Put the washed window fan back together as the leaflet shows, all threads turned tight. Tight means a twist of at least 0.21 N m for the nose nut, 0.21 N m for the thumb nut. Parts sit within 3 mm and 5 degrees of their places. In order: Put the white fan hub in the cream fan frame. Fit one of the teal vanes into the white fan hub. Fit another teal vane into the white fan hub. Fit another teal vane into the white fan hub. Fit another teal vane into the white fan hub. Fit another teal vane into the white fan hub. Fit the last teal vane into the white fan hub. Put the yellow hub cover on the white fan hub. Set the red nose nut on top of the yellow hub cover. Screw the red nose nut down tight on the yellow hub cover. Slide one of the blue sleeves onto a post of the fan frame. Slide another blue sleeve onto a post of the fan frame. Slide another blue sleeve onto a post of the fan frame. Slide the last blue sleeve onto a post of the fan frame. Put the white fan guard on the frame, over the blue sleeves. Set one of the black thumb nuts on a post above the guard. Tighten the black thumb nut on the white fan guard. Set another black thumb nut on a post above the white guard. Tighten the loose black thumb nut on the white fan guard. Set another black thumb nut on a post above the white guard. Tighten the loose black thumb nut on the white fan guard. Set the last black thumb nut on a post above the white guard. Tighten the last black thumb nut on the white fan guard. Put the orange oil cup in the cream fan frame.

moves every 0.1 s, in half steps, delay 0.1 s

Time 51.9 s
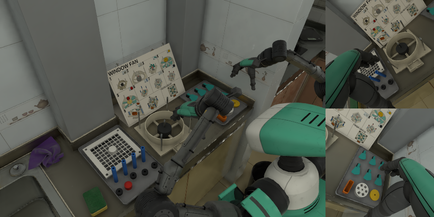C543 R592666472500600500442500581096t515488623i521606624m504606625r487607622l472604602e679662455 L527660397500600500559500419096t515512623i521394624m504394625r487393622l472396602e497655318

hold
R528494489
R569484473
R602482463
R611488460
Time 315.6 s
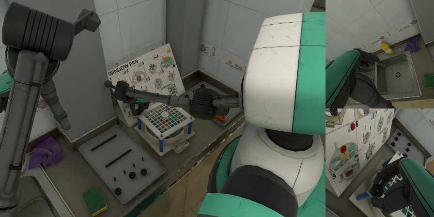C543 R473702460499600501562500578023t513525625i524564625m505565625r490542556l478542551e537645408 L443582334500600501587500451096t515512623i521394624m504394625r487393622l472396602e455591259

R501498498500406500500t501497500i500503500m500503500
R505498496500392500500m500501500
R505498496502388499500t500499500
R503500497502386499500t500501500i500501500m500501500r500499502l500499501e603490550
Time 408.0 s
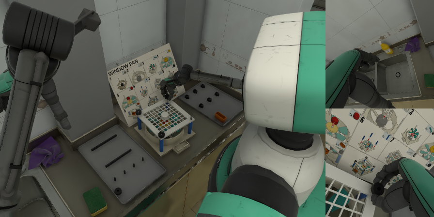C543 R508703487499600500464500593020t514529624i524564626m506564625r490543556l478542551e592647424 L443583334500600501587500451096t515512623i521394624m504394625r487393622l472396602e455591259

R501500502499612498500
R502500501499612498500
R502500501499614498500
R501500502499600498500
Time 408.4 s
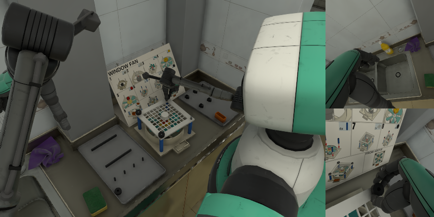C543 R508702487499600500534500594020t514528624i524563625m506563625r490543556l478542551e575653420 L443583334500600501587500451096t515512623i521394624m504394625r487393622l472396602e455591259

R500500500499558496500t503516496m500495498
hold
hold
hold
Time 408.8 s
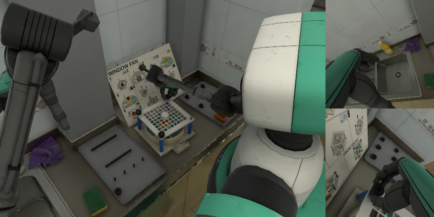C543 R508702487500600501572500569020t514527624i524562625m506563625r490543556l478542551e559650418 L443583334500600501587500451096t515512623i521394624m504394625r487393622l472396602e455591259

R500498500500502500500t502510498i499496499m500497499
Rt500502500i500499500m500499500
Rt500499500i500501500m500501500
R500498500500494500500t500499500i500501500m500502500
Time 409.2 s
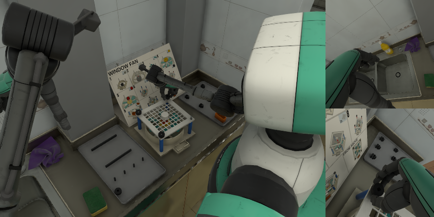C543 R508702487500600501573499568022t515526625i524563626m506563625r490543556l478542551e559650418 L443583334500600501587500451096t515512623i521394624m504394625r487393622l472396602e455591259

R500498500500456500500t500498500i500502500m500502500e555512510
R500498500500414500500t500498500i500502500m500503500
R501498498500390500500t500497500i500503500m500503500
R501496496500386500500
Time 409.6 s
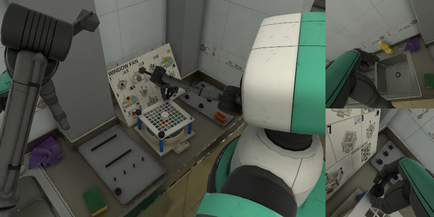C543 R508702487500600500540499592027t514524625i524566626m506566625r490543556l478542551e576652421 L443583334500600501587500451096t515512623i521394624m504394625r487393622l472396602e455591259

R501498496500386500500t500500499i500503500r500499504l500499503
R499498496500386500500t500501500m500501500e596454527
R499498498501390502500r500498507l501498506
R499500498501396502500m501501500l501499503
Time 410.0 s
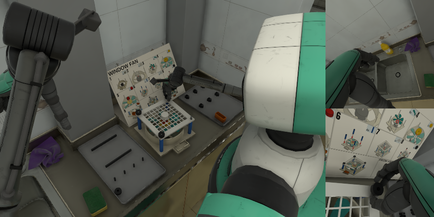C543 R508702487501600500459500591030t514523624i524569626m506568625r490542559l478541554e595644426 L444582334500600501587500451096t515512623i521394624m504394625r487393622l472396602e455591259

R500500500501404502500r500501503l500501503
R501498502501414502500r500500502l500500502
R501496504501420502500t501504500i500496500m500497500r500499503l501499503
R501498504500420500500t501506500i500494500m500495500
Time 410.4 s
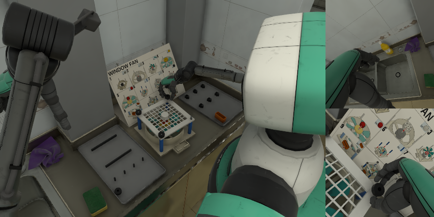C543 R508702487501600501411501546030t514524625i524569626m507569625r490541564l478540558e597637430 L444582334500600501587500451096t515512623i521394624m504394625r487393622l472396602e455591259

R501500502500418500500i500494500
R498500501501428502500t500505500i500499500m500495500
R498498499501460502500t500503499i499496499m500499500
Rt500509497i499494498m500498498r500500498l500500499
